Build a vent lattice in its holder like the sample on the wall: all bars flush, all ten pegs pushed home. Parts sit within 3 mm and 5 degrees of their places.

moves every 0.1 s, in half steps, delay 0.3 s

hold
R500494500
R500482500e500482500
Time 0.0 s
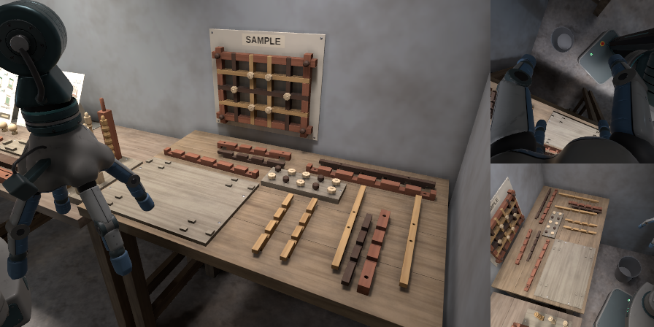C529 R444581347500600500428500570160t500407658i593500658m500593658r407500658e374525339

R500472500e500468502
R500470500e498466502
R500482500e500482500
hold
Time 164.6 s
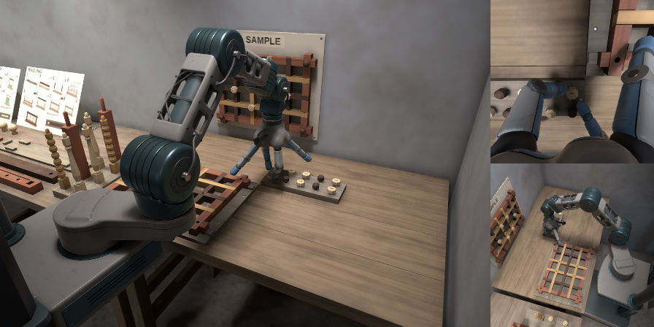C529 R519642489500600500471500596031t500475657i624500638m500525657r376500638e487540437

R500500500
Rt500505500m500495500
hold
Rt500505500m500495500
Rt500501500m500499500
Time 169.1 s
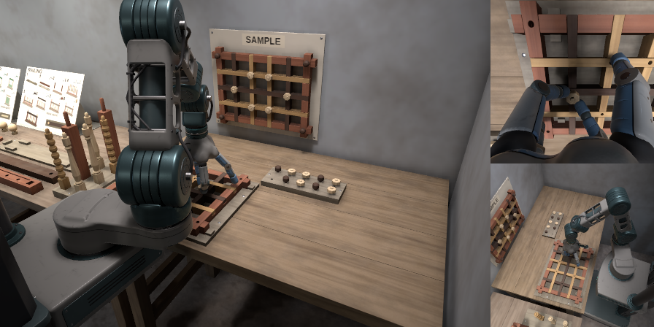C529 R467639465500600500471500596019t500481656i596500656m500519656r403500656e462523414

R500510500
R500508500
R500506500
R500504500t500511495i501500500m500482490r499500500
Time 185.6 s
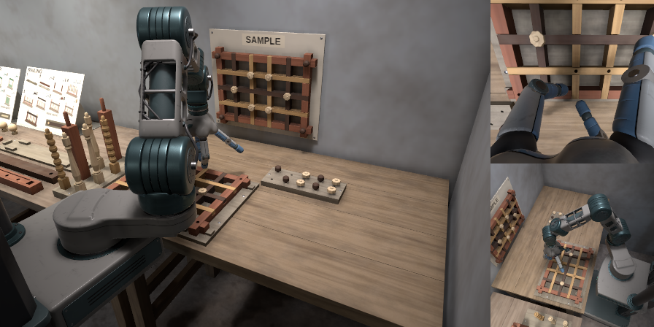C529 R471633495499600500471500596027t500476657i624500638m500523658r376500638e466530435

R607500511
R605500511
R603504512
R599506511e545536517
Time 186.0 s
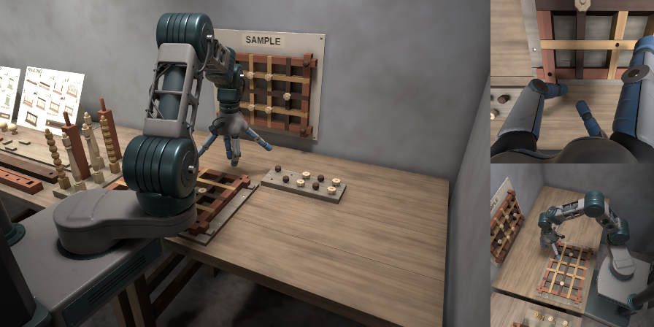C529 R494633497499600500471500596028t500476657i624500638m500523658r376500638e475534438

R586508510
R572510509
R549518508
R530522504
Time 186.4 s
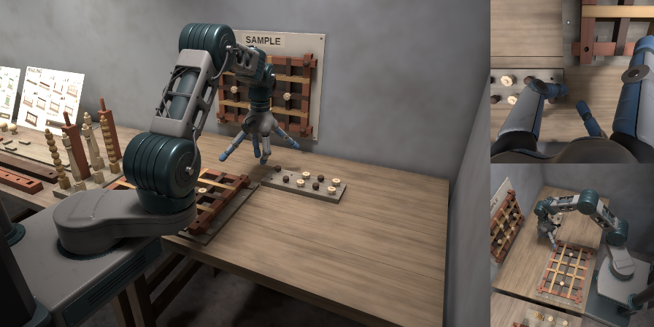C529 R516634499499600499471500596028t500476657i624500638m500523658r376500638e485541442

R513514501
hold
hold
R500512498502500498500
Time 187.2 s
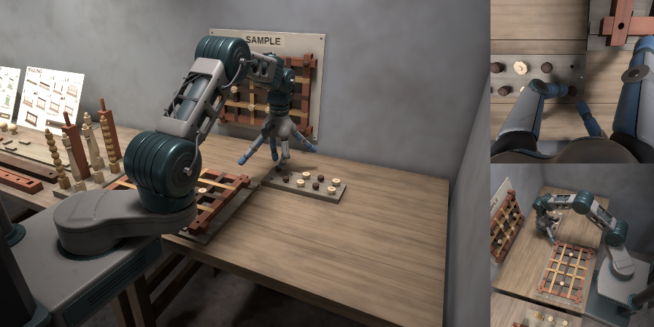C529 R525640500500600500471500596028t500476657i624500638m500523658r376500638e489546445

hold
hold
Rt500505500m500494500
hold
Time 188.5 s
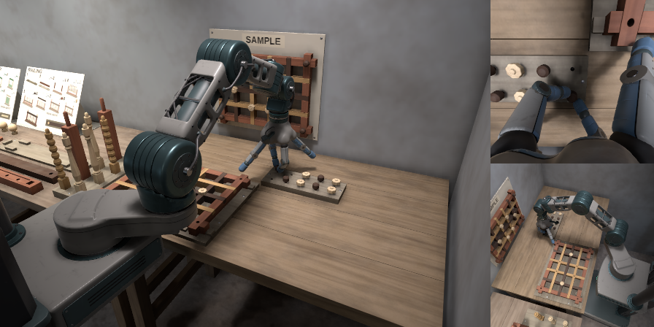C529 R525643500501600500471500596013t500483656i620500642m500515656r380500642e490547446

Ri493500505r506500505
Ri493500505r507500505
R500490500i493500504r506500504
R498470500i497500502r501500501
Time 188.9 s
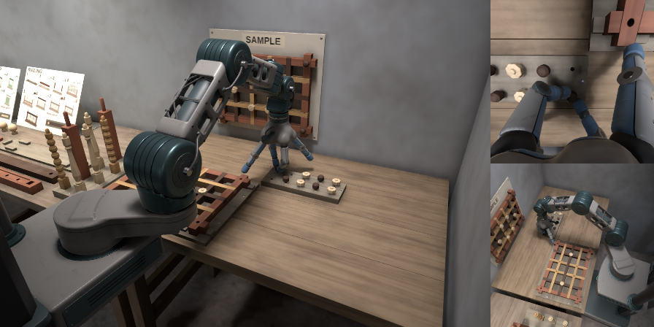C529 R525643500501600500471500596013t500483656i612500648m500515656r388500648e490547446

R488454492
R469448482i498500501
R446456471i499500500r498500499
R428474461
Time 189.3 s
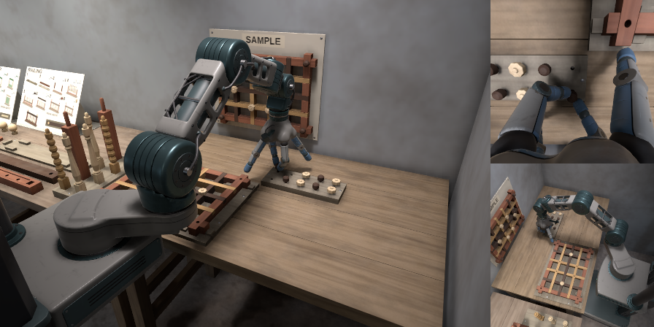C529 R525639500501600500471500596013t500483656i605500652m500515656r393500652e488544444

R420488454i499500501
R420496454i496500502
R428502461e466476458
R439506466i501500499e474486467
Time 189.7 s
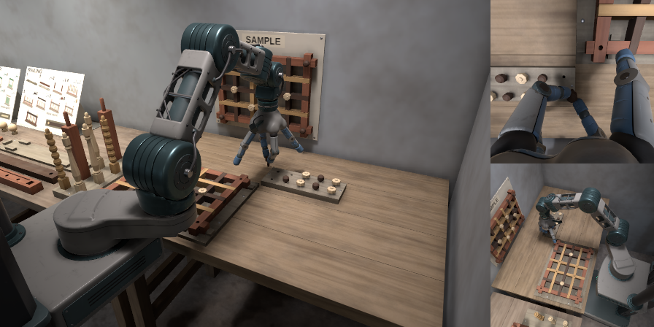C529 R513632493501600501471500596013t500483656i604500653m500515656r391500650e480534435

R453510474i499500500
R467514483i498500501
R482512492
R493506495
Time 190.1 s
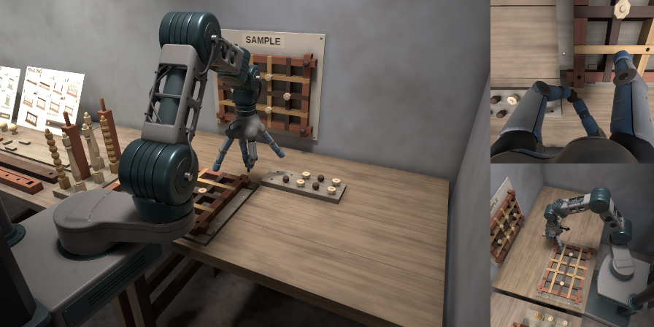C529 R498632485501600501471500596013t500483656i602500654m500515656r391500650e474530427

hold
hold
hold
R500502500
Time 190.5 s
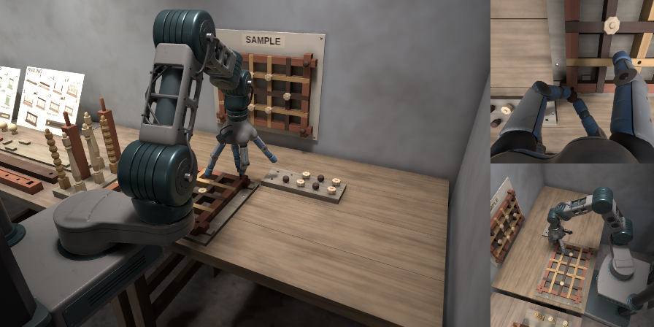C529 R495634484501600500471500596013t500483656i599500655m500515656r391500650e473529427

R500504500
R500506500
R502508500
R502508500
R500508500
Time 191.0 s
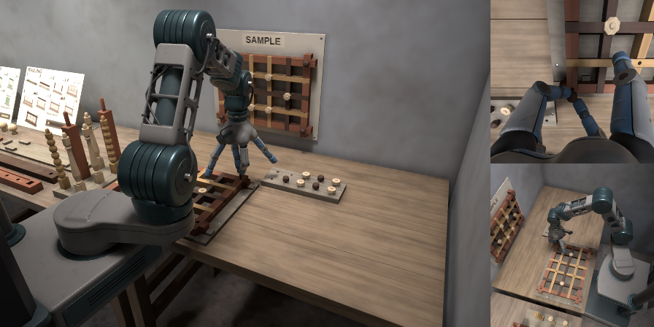C529 R495635484501600500471500596013t500483656i599500655m500515656r391500650e473530427

R500508500
R500510500
R500512500
R500512500
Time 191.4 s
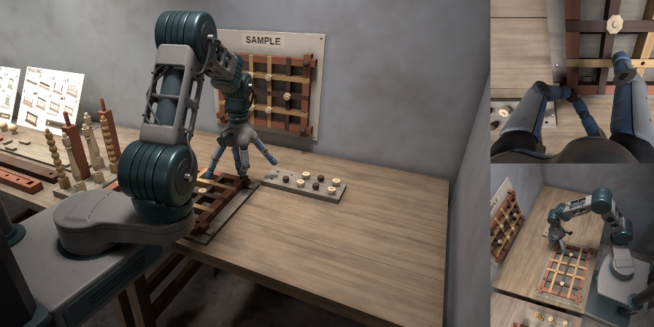C529 R495636484500600500471500596013t500483656i599500655m500515656r391500650e474530428

R500510500
R500510500
R500510500
R500510500
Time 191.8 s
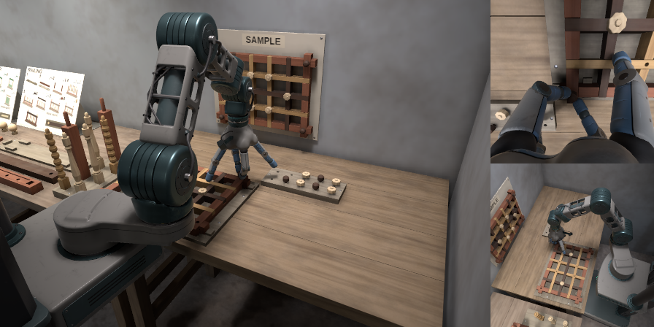C529 R495639484500600500471500596013t500483656i599500655m500515656r391500650e474531429

hold
hold
Rt500517491i499500500m500474483
Rt500513493m500480488
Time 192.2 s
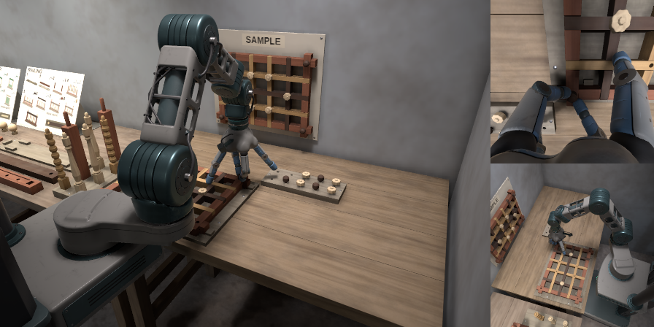C529 R495641484501600500471500596013t500483656i599500655m500515656r391500650e474532430

Rt500504498i500500499m500493497
Rt500499500i501500500m500501500
Rt500497500m500503500
Rt500496500m500505500
Rm500504500
Rt500497500
Rm500503500
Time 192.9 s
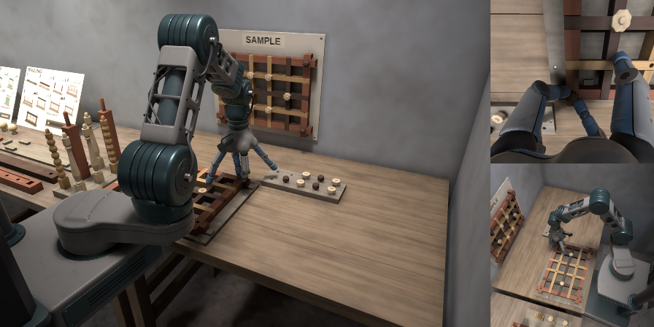C529 R495641484500600500471500596017t500481656i600500655m500517656r391500650e474532430

Rt500498500
Rm500503501
Rt500501500
hold
hold
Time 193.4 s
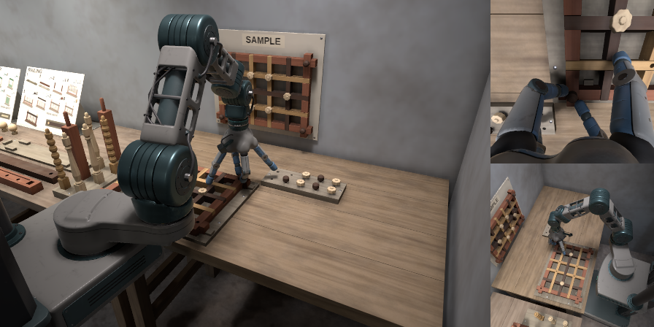C529 R495641483501600500471500596023t500478656i599500655m500520656r391500650e474532430

R500492500
R500482502t500498501i525500483m500503502r485500488
R511470502i520500487m500503501r488500491
R527466500i517500488m500502501
R557474500t500499501i508500493r495500495
R586484499i506500495r496500496
R600494500
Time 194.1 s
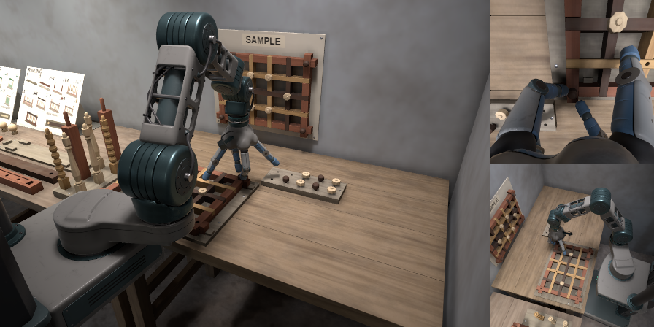C529 R497636484501600500471500596027t500477657i617500644m500523657r381500643e474530428

R603502502
R593508502
R578512499
R551518499e528528508
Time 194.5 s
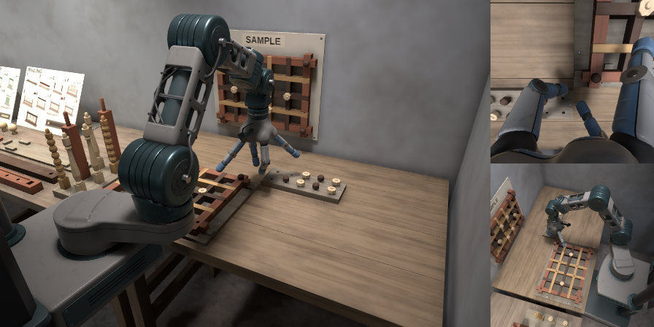C529 R515633484500600500471500596028t500476658i623500639m500524658r377500639e483534430

R529524500
R513516501
R504506501
hold
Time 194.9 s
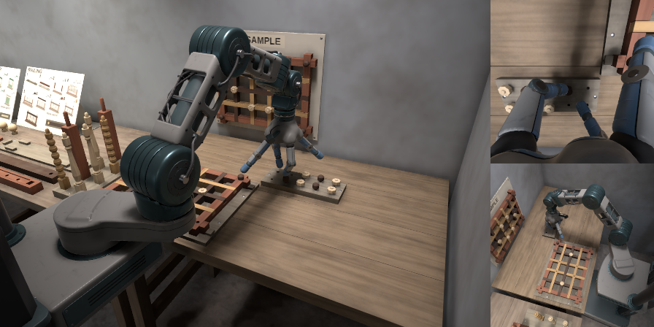C529 R529636483500600500471500596028t500476658i624500638m500524658r376500639e490540432

hold
R500514500
R500526500
R500528498
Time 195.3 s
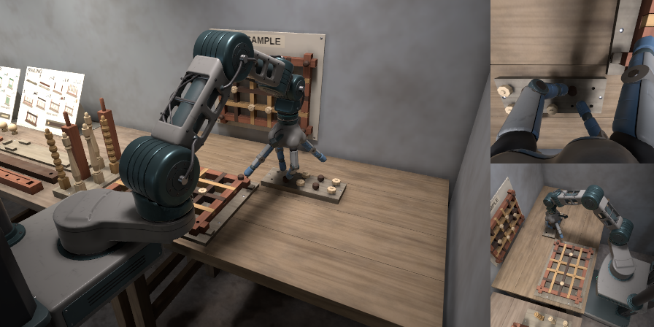C529 R530638483500600500471500596028t500476658i624500638m500524658r376500639e490540432

R500520500
hold
hold
hold
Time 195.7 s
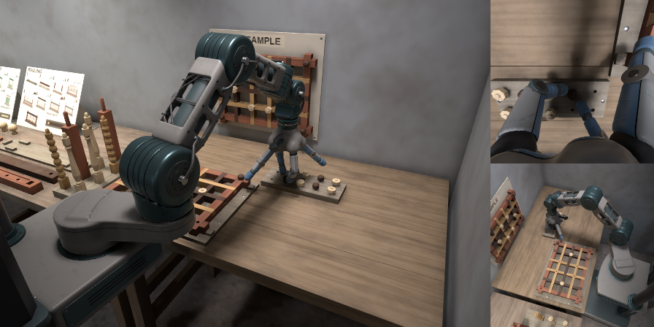C529 R530643483500600500471500596028t500476658i624500638m500524658r376500639e491542434

Rt500506500m500495500
hold
Rt500506500m500495500
Rt500502499m500498499
Rt500507497i499500501m500490496r501500501
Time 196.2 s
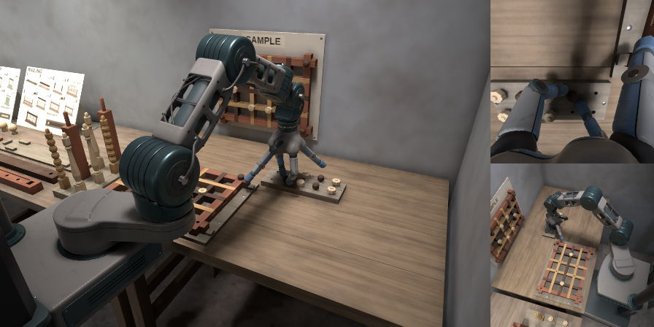C529 R530643483501600500471500596024t500479658i624500638m500522658r376500639e491542434

Rt500512494i496500504m500482491r504500504
Rt500517491i493500506m500475485r507500506
Ri493500506m500475485r507500506
Rt500515492i493500506m500476486r507500506
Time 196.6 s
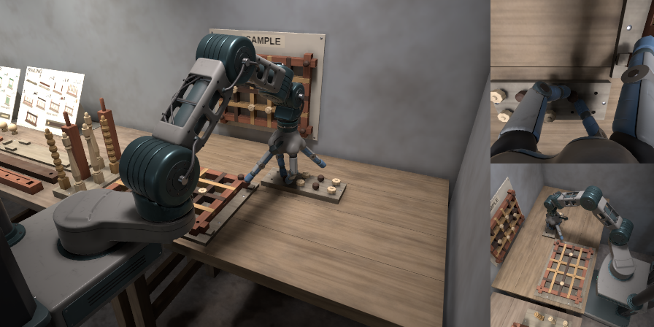C529 R530643483501600500471500596015t500483657i623500639m500518657r377500639e491542434

Rt500514492i493500505m500477487r507500505
Ri493500505r507500505
hold
Ri493500504r507500504
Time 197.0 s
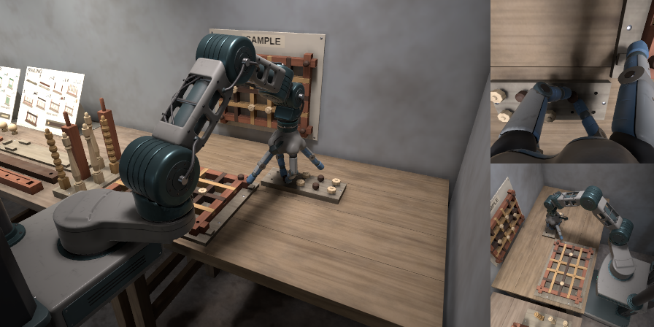C529 R530643483501600500471500596013t500485656i616500645m500517657r384500646e491542434

R498488500
R498466500i494500504m500477486r506500503
R479450507i494500504r506500503
R449450518i494500503r506500503
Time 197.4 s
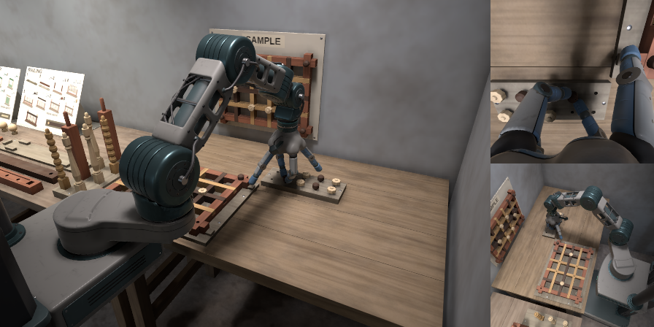C529 R530643483500600500471500596013t500485656i608500650m500517657r392500651e491542434

R419462530i499500500m500476486r506500503
R403476536
R398488537i498500501
R395496536
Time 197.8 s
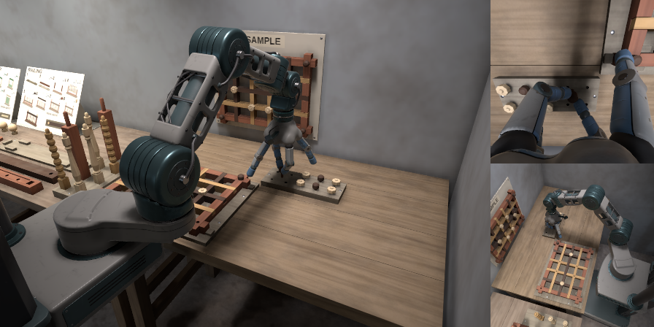C529 R523634486501600501471500596013t500485656i601500655m500517657r399500654e485536432

R394500538e458496515
R394500538
R396500538
R394500540500500502500
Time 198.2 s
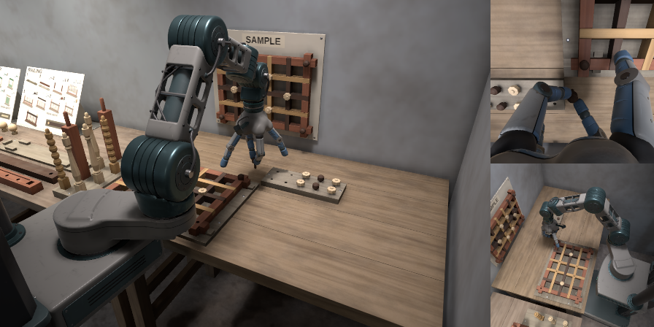C529 R501631494501600500471500596013t500485656i600500655m500517657r402500655e475532435

R394500538
R395500536
R396500538
R394500538
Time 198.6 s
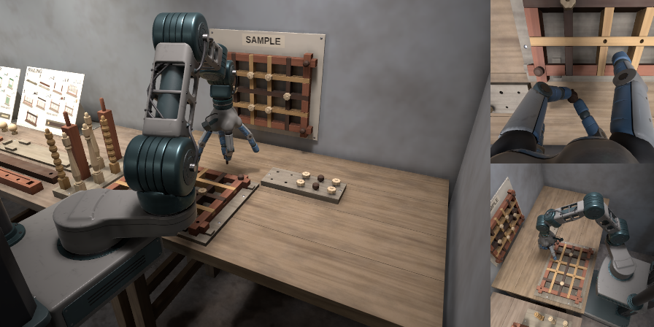C529 R478631502501600500471500596013t500485656i599500656m500517657r402500655e466532441

R394500538
R394500538e455514537
R398500537e455520539
R400502537
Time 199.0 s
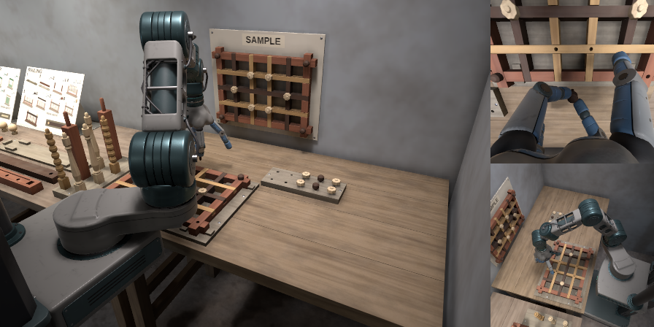C529 R456631511501600500471500596013t500485656i599500656m500517657r402500655e456532448

R407504533
R418506528
R437506522
R456512516
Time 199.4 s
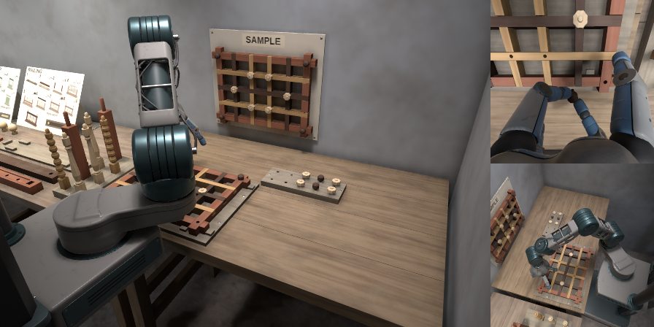C529 R434632519501600500471500596013t500485656i599500656m500517657r402500655e447536456

R474512510
R489506505
hold
hold
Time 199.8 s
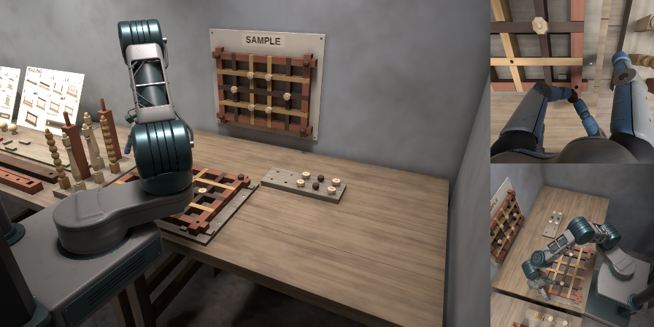C529 R422634523500600500471500596013t500485656i599500656m500517657r402500655e441538461

hold
hold
R502504500
R502508500
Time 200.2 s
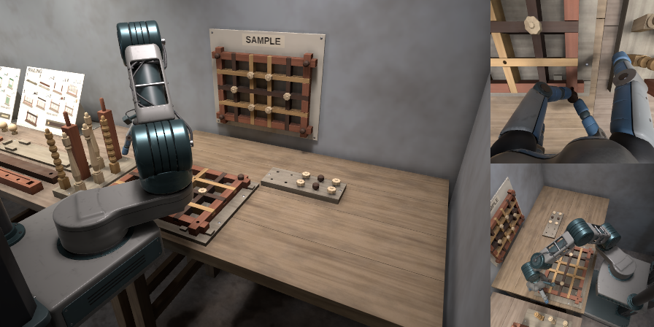C529 R421634523500600500471500596013t500485656i599500656m500517657r402500655e441538461

R502510500
R500508500
R500508500
R500508500
R500510500
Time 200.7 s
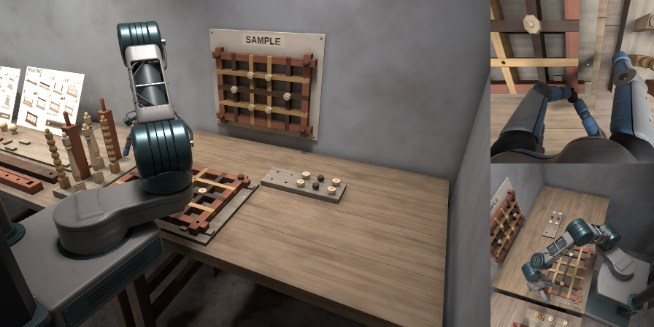C529 R421636523500600500471500596013t500485656i599500656m500517657r402500655e441539462

R502512500
R502512500
R500510502
R500510502
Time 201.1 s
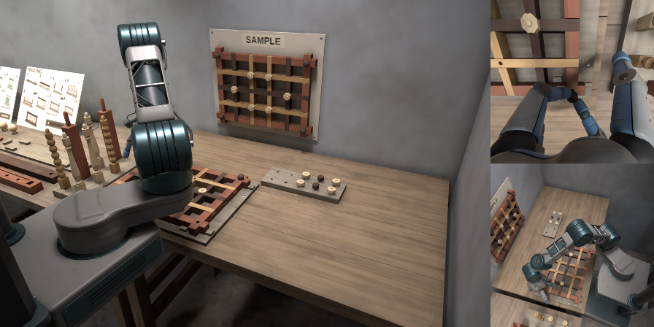C529 R421638523500600500471500596013t500485656i599500656m500517657r402500655e441539462

R500512502
R500512500
R500510500
hold
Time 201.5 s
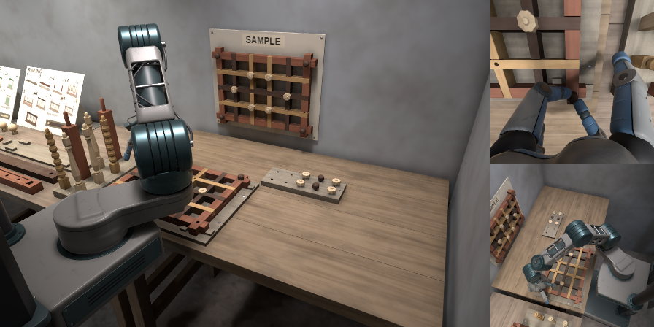C529 R421640523500600500471500596013t500484656i599500656m500516657r402500655e440540463

Rm500475485
hold
R500500500
hold
hold
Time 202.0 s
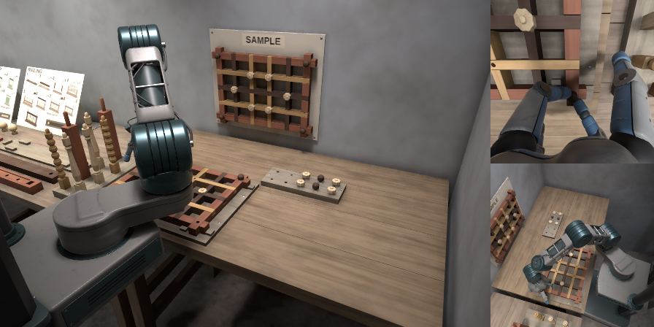C529 R421641523500600501471499596013t500484656i599500656m500516656r402500655e440540463

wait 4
Rt500512494m500481489
Rt500504498m500493497
Rt500499500m500501500
Rt500497500m500503500
Rt500496500m500505500
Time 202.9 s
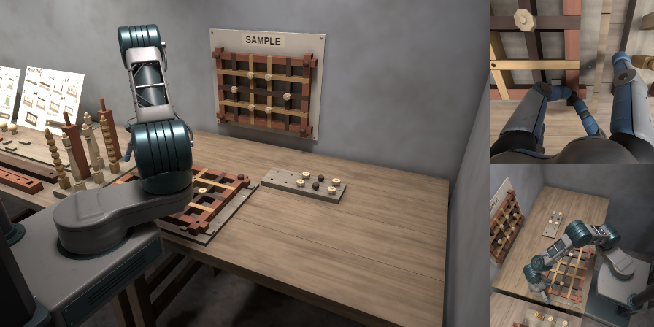C529 R421641523500600500471500596014t500484656i599500656m500516657r402500655e440540463

hold
Rt500497500
R500500500m500502500
Rt500498500
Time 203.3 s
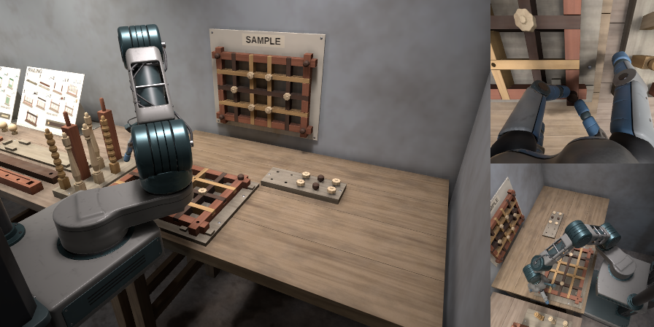C529 R421641523500600500471500596021t500480656i599500656m500520657r402500655e440540463

hold
Rt500499500
Rt500501500
Rt500501500
R500498500
R500490500
R502482500t500498500i510500494m500502500r489500494
R511472495t500497501i515500491m500503501r485500491
R527468492t500497501i515500491r483500489
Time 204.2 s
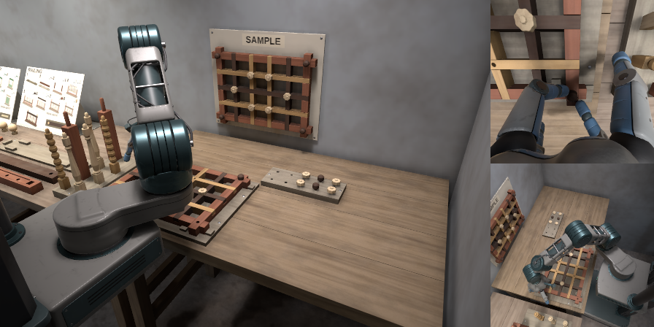C529 R421640523500600500471500596024t500479656i599500656m500522657r402500655e440540463

R553476480t500498501i514500490r486500490
R579486470i512500491r490500493
R597492464t500499500m500501500r493500495
R600496463i506500495r494500495
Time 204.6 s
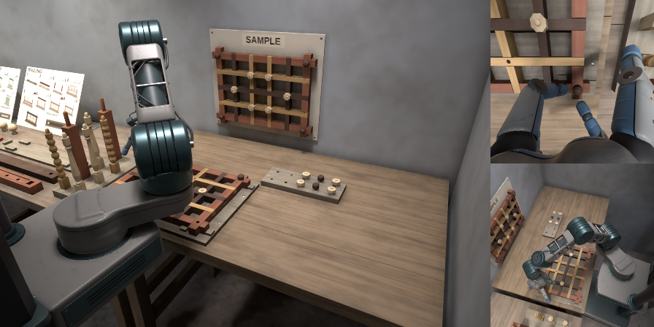C529 R427634521500600501471500596030t500476657i615500646m500524657r386500646e444536459

R600500463
R602500461
R604500460
R604498462
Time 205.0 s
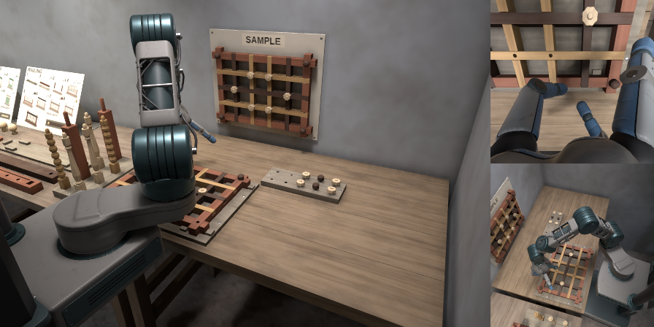C529 R448633513500600501471499596031t500475657i623500639m500525657r377500639e454533450

R602500463e543504464
R602500461e542504468
R602500461e541502472
R602500463
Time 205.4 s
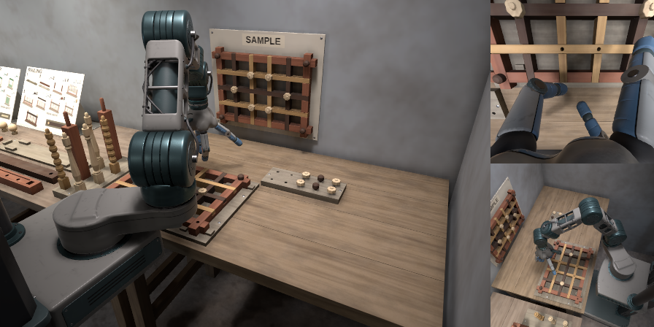C529 R470633505500600501471499596032t500475657i623500639m500525657r376500638e464532443

R602500463
R604498460
R602500463
R602500463
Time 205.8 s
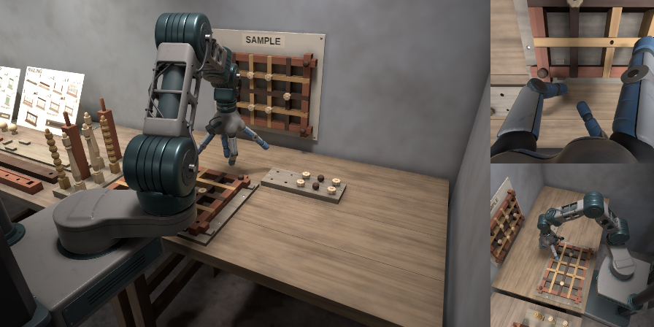C529 R492633497500600500471500596032t500475657i623500639m500525657r376500638e473532437

R602500461
R602500461
R598502464
R595506465e547530490
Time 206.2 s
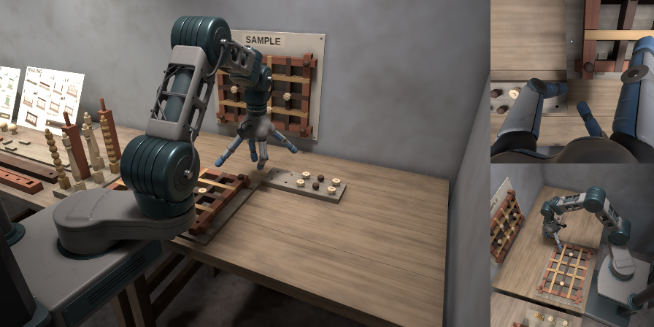C529 R514633488500600500471500596032t500475657i623500639m500525657r376500638e482534433

R583510469
R570514472
R546520484500500498500
R527522492
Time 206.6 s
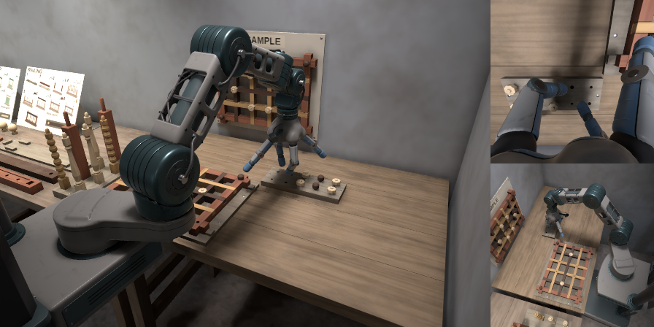C529 R534634480499600500471500596032t500475657i623500639m500525657r376500638e492539430

R512514497
R504506499
hold
hold
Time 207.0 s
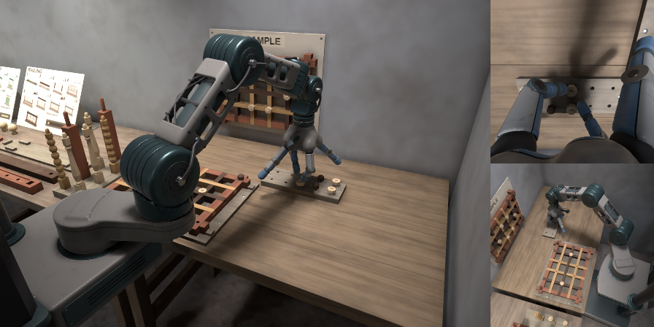C529 R541638478500600500471500596032t500475657i623500639m500525657r376500638e496542431

R498512500
R498526500
R498528500
R500520500
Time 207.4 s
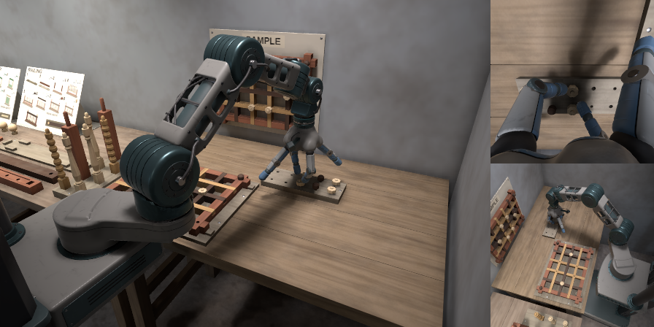C529 R541639478500600500471500596032t500475657i624500639m500525657r376500638e496543431

R500510498
hold
hold
Rt500504500m500495500
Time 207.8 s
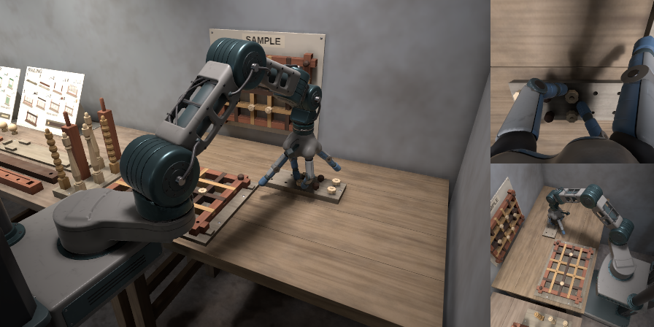C529 R541644478500600500471500596032t500475657i624500639m500525657r376500638e497544432

hold
Rt500504500m500495500
Rt500505500m500496500
Rt500508497i499500500m500488495r502500502
Rt500517491i497500503m500474485r505500504
